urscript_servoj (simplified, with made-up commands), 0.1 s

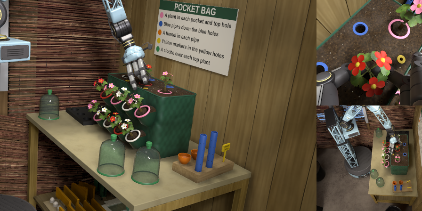R joints 36 36 2 118 89 -24 35, 564 -474 302, 11 -55 -83, -97 -25 4, 8, tips 0 -18 158, 30 104 173, 0 13 160, -30 96 176. Torso joints 610. Camera -953 -1412 682, 84 47 -27, 52 -85 11
servoj([0.6206, 0.6355, 0.0285, 2.0547, 1.5593, -0.4180, 0.6151])
rq_move(241)
set_thumb([0.000, -0.018, 0.158])
set_index([0.030, 0.104, 0.173])
set_middle([0.000, 0.013, 0.160])
set_ring([-0.030, 0.096, 0.176])
set_torso([0.610])

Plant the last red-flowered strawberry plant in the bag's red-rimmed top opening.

servoj([0.6196, 0.6422, 0.0260, 2.0527, 1.5440, -0.4157, 0.6313])
rq_move(239)
set_thumb([0.000, -0.019, 0.158])
set_index([0.030, 0.107, 0.172])
set_ring([-0.030, 0.094, 0.177])
